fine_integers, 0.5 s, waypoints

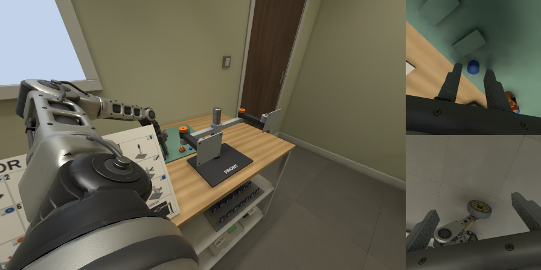R 100 -499 718, 0 0 -100, -87 -50 0, 110. L 236 608 812, 16 -20 -97, 78 62 0, 34. Base. Head 55 30. Camera 92 74 1226, 50 71 -50, 82 -57 0
10029,-49935,71751,27191,-15682,-1,11000,23570,60830,81160,12571,26146,-1677,3411,0,0,0,9600,5223

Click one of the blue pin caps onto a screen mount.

10031,-49931,71752,27189,-15682,-1,11000,23559,60822,80446,12573,26168,-1650,3411,1,1,0,9598,5224
